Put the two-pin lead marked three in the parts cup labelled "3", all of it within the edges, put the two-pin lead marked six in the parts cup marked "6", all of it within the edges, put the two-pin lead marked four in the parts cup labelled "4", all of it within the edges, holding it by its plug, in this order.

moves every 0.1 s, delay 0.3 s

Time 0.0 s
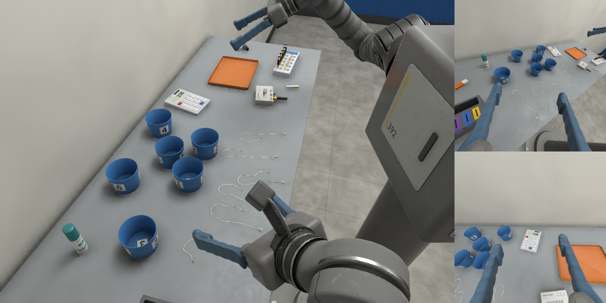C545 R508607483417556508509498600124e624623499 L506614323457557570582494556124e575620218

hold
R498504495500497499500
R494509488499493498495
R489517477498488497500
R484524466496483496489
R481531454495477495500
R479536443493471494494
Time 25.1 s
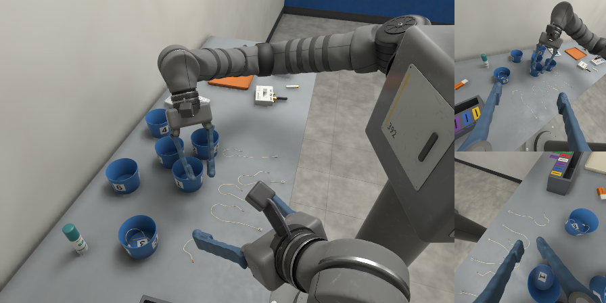C545 R490643370521582447407500464029e531616462 L506614323457557570582494556124e575620218

R548507541499475499500
R548510541500475499500
R547514541500476499500
R547518541500476499503
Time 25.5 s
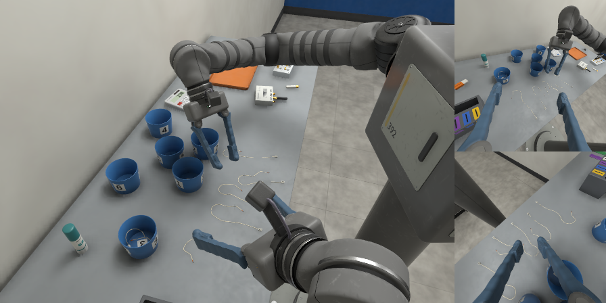C545 R505644383534582454420500440033e536612472 L506614323457557570582494556124e575620218

R547523542500475499500e523495523
R547527541500475499500
R545529540500476499500
R543529537500478499500
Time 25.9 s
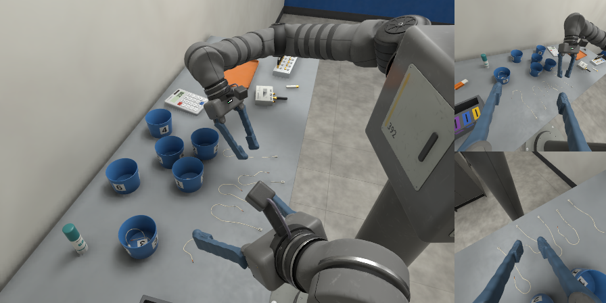C545 R520649397545582464439499421033e543609482 L506614323457557570582494556124e575620218

R535525531500481499500
R527519524500486499500
R516512514500491499500
R508506507
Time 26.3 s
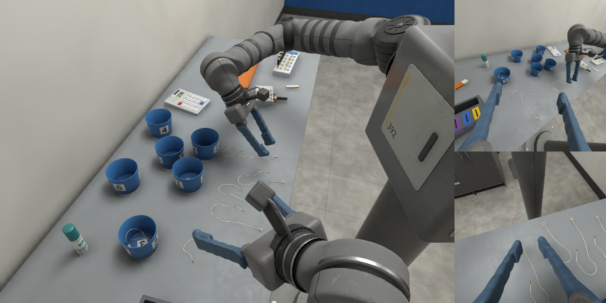C545 R534658410553581477461499408036e551608489 L506614323457557570582494556124e575620218

hold
hold
hold
hold
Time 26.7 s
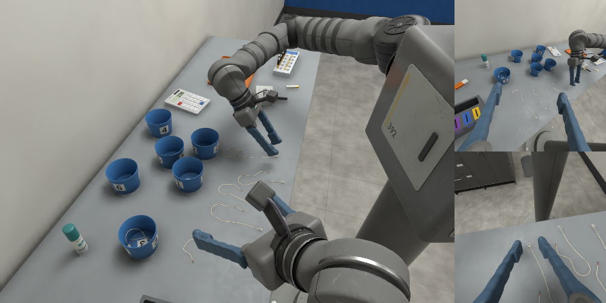C545 R540662414556581482471499404036e555607491 L506614323457557570582494556124e575620218

R498506504505500499489
R498511508509500497480
R497517511512500496500
R498518510511500496500
R498517507508500498500
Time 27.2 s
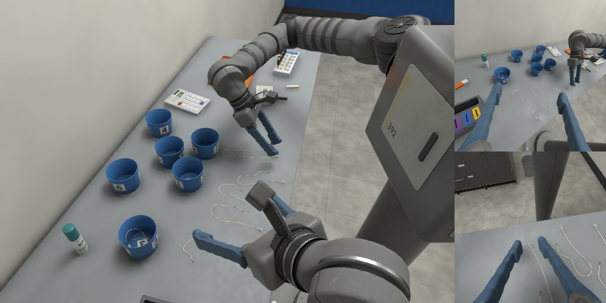C545 R539663415557581484471502404036e554607491 L507614323457557570582494556124e575620218

R499514504
R502509499
R506505495
R511502489
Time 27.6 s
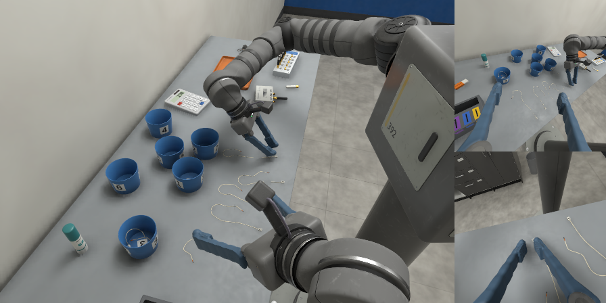C545 R539669418560580493471513405016e551608488 L506614323457557570582494556124e575620218

R517502485
R521502481
R523502480
R526502480
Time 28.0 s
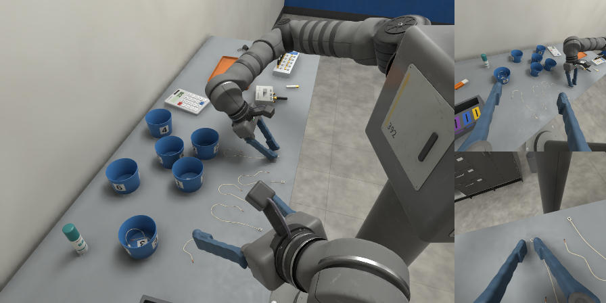C545 R540670416559580494471514405016e550609488 L506614323457557570582494556124e575620218

R527502481
R530502484500500499500
R531502488
R526502492501500499500
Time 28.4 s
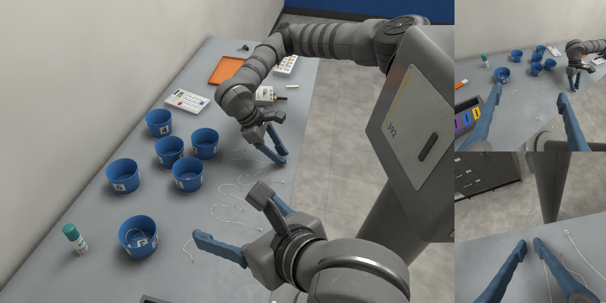C545 R547670410559581494471514405016e550611487 L506614323457557570582494556124e575620218

R521501496
R514498497e505506501
R508494498499500499500
R508491494495500501500
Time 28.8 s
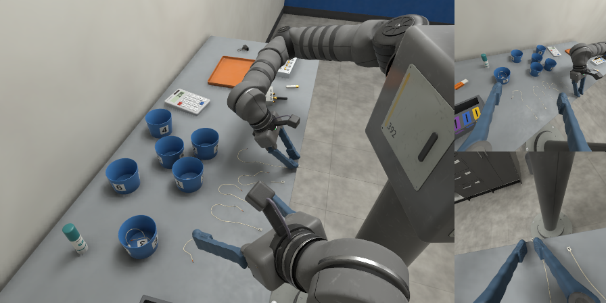C545 R555670407559581494470515406016e552614486 L506614323457557570582494556124e575620218

R510490490491500503500
R511492487489500503500
R511495488489500503500
R507497492
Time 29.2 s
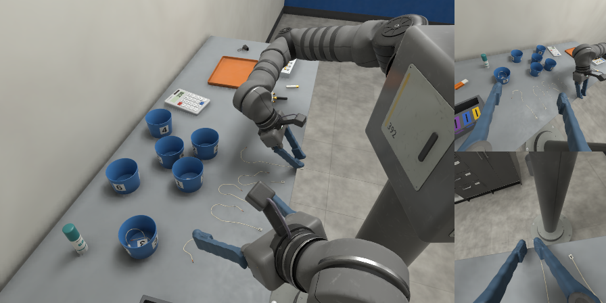C545 R558668406559581492470512405016e553615487 L506614323457557570582494556124e575620218

hold
hold
R500500499499501500500
hold
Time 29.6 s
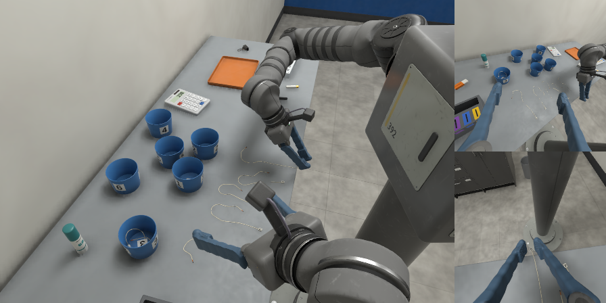C545 R561666402556581484470501404016e557616489 L506614323457557570582494556124e575620218

hold
R500500500
hold
R500501500
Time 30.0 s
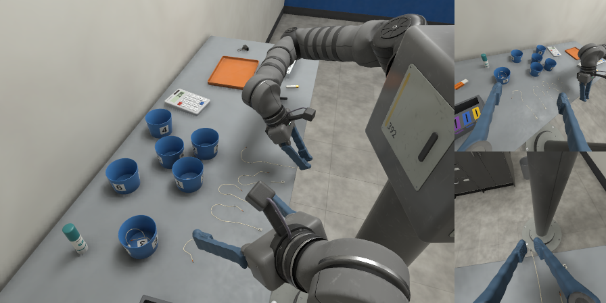C545 R562666402556581483470500405016e558616490 L506614323457557570582494556124e575620218

R500506501
R500513502500499500500
R501517503
R501518502
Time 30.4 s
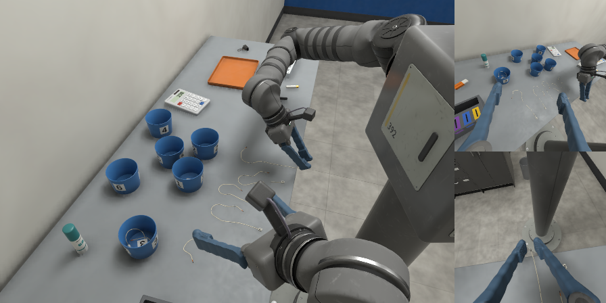C545 R562667402556581482470500405016e558616490 L506614323457557570582494556124e575620218

R501514501
hold
R499504500
hold
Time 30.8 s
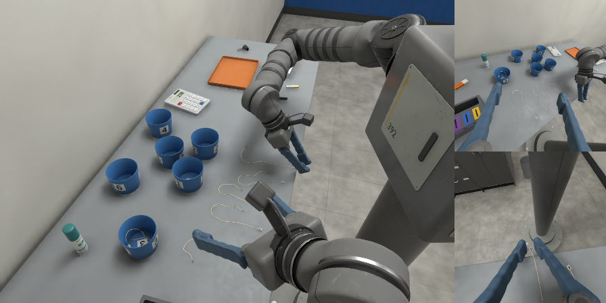C545 R562672403556581483470500404016e559618490 L506614323457557570582494556124e575620218

hold
R500500500500500500483
hold
hold
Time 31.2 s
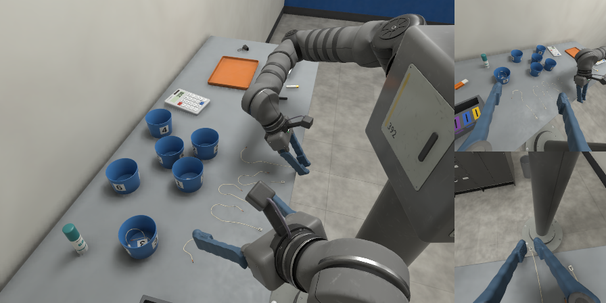C545 R562673403556581483470500404016e559618490 L506614323457557570582494556124e575620218

hold
hold
hold
hold
hold
